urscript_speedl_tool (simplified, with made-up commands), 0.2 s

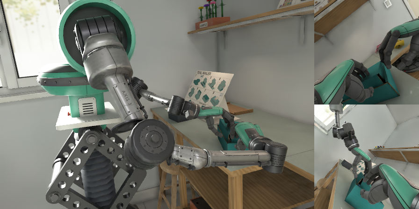R 245 330 747, -3 63 77, -4 -77 63, 20, tips 15 29 124, 21 64 125, 4 64 125, -13 65 122, -27 67 110. L 238 327 842, 48 88 4, -87 48 -7, 35, tips 15 -23 124, 21 -72 125, 4 -73 126, -12 -72 122, -28 -74 109. Base. Camera 422, -2 23 97, 100 9 0

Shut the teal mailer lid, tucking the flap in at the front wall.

right: speedl(in_tool([-0.001, -0.022, -0.040, 0.00, 0.00, 0.00]), a=5)
right: rq_move(202)
right: set_thumb([0.000, 0.000, 0.000])
right: set_index([0.000, 0.000, 0.000])
right: set_middle([0.000, 0.000, 0.000])
right: set_ring([0.000, 0.000, 0.000])
right: set_little([0.000, 0.000, 0.000])
left: speedl(in_tool([-0.001, 0.003, -0.008, -0.58, -0.01, 0.00]), a=5)
left: rq_move(154)
left: set_thumb([-0.002, 0.007, 0.000])
left: set_index([0.000, -0.007, 0.001])
left: set_middle([0.000, -0.007, -0.003])
left: set_ring([0.000, 0.000, 0.000])
left: set_little([0.000, -0.005, 0.000])
set_base([0.000, 0.000, 0.00])
